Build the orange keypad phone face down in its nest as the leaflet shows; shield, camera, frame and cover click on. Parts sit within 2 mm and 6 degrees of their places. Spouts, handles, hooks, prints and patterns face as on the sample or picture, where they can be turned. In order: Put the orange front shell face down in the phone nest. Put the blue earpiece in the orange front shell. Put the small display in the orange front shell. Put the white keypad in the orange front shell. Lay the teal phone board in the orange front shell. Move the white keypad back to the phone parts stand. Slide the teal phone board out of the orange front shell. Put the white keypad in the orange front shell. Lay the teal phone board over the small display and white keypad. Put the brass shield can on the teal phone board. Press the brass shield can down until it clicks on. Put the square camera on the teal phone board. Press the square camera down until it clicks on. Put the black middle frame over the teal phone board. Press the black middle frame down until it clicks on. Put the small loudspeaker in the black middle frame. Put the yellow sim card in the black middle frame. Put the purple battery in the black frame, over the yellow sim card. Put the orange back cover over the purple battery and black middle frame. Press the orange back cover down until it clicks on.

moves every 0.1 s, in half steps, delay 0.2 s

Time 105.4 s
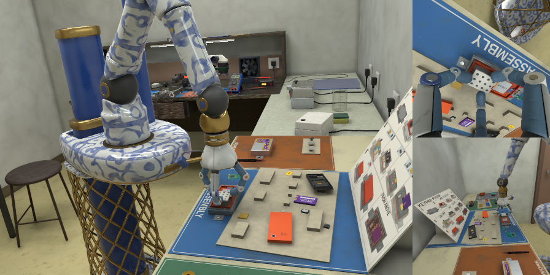C519 R502613453500600501529499596038t500474632i524513632m476513632e471480480

hold
R498502499
R499506497
R499510497
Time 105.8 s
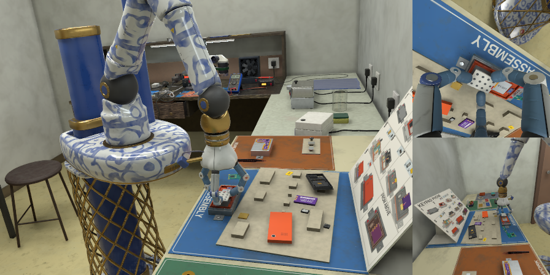C519 R501613453499600501529499596038t500474632i524513632m476513632e472480480

R499508497
R500506500
R500504500
hold
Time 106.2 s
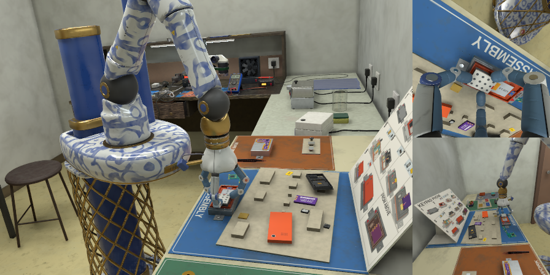C519 R501615452499600501529499596038t500474632i524513632m476513632e472481479

Ri497500499
hold
hold
Ri498500500m502499500
Rt500499500i500499500m501500500
